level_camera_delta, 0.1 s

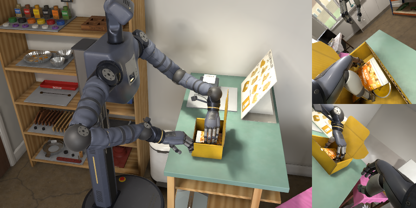R 104 968 1145, 41 91 6, 90 -42 14, 30, tips 15 24 124, 21 69 125, 4 69 125, -13 70 121, -27 71 109. L 241 1064 1351, 0 100 -2, 21 2 98, 96, tips 15 12 123, 21 -106 124, 4 -106 125, -13 -107 121, -28 -103 103. Base. Camera 1951, -1 54 84, 100 2 0

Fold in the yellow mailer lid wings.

R500487500500500500499t500499500i500500500l500500500 L500487500t500500500i500500500m500500500r500501500l500499499
